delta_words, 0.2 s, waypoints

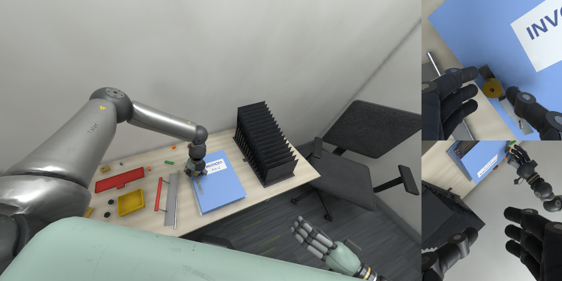R 308 555 90, -56 26 79, -71 -64 -29, 32, tips 0 -26 145, 23 23 147, 0 24 147, -23 24 146. L -84 710 362, -12 99 3, 95 12 -30, 33, tips 0 26 145, 23 -24 147, 0 -24 146, -23 -24 146. Base. Head 10 50. Camera 795, 0 77 64, 100 0 0

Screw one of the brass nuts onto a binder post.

R right 0 tipaway 0 open 1t500500500i500500500m500500500r500500500 L left 1 up 1 away 1 ccw 25 open 1t500500500i500500500m500500500r500500500 B500500500
